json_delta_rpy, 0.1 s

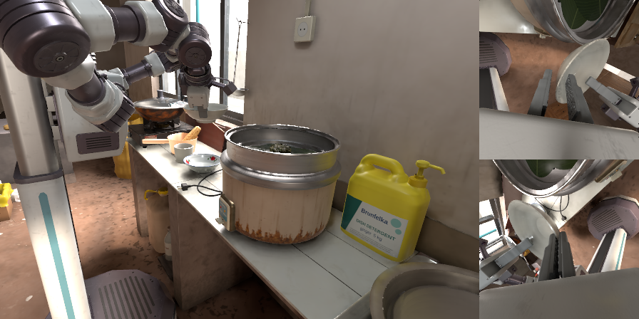R 302 -303 372, 36 50 -79, -45 -65 -61, 3. L 337 -209 373, -9 -61 -79, -11 -78 61, 26. Camera -51 -979 516, 55 76 -34, 82 -57 4

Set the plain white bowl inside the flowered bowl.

{"right": {"position": {"x": -0.5, "y": 0.5, "z": 0.3}, "grip": 0.00}}
